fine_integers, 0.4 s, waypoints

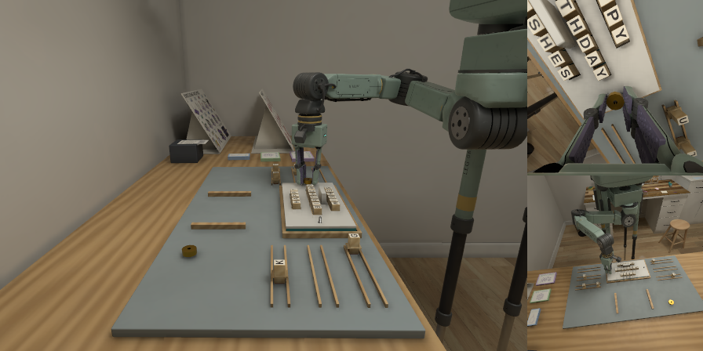R 524 -253 62, 0 0 -100, 79 -61 0, 26. Base. Camera 811 582 340, -18 -94 -30, -98 19 -2
52360,-25319,6175,28197,13803,-47,2560,0,0,0

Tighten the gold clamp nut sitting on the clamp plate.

52400,-25329,6169,31416,-111,-40,2182,-22,7,-1
